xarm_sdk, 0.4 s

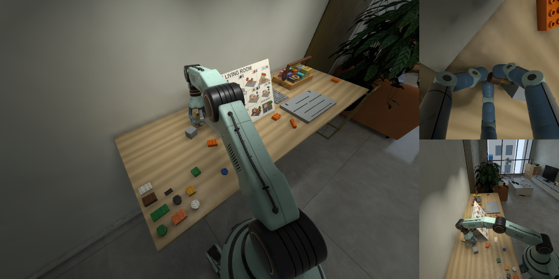R 554 -152 978, -35 14 -93, -23 95 23, 12, tips 0 -11 145, 14 6 146, -14 7 145. Base. Head -36 49. Camera 35 163 1529, 53 -39 -75, -59 -80 0
arm.set_servo_cartesian([554.0, -152.2, 978.3, 166.3, -17.3, -162.2])
arm.set_gripper_position(69)
arm.move_thumb(0.0, -10.7, 144.7)
arm.move_index(13.7, 6.2, 145.7)
arm.move_middle(-14.1, 6.6, 145.3)
base.move(0.0, 0.0, 0.0)
head.move(-36.5, 48.7)

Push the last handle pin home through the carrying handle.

arm.set_servo_cartesian([574.6, -114.3, 1029.2, 166.4, -17.2, -162.2])
arm.set_gripper_position(0)
arm.move_thumb(0.0, -10.5, 144.3)
arm.move_index(9.2, 5.7, 143.7)
arm.move_middle(-9.5, 5.7, 143.5)
base.move(0.0, -0.2, 0.0)
head.move(-36.4, 48.7)
